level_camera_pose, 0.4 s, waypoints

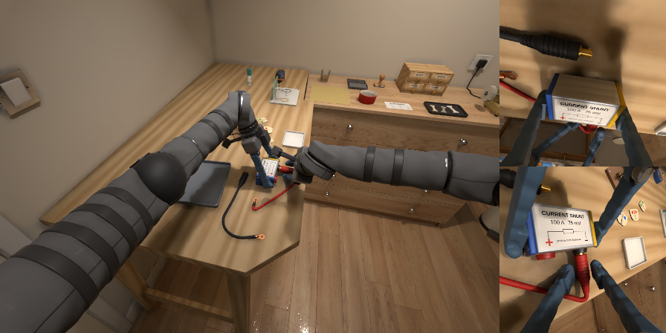R 136 535 575, -13 74 66, 22 -63 75, 28. L 73 536 570, 42 90 -11, 27 -1 96, 109. Camera 564, 0 67 74, 100 0 0
R534634394487574566522437575028 L518634392542590489527499596109

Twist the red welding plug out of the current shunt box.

R534633395479590538526468591028 L518634392542590489527499596093
